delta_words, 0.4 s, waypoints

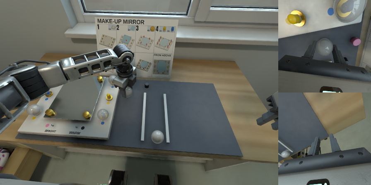R 404 354 155, 0 100 0, 93 0 -37, 30. L -59 466 373, 0 100 0, 47 0 88, 48. Base. Head 5 52. Camera 509, 0 79 62, 100 0 0

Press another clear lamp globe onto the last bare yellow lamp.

R right 0 L left 39 up 67 near 17 close 10 B500500500
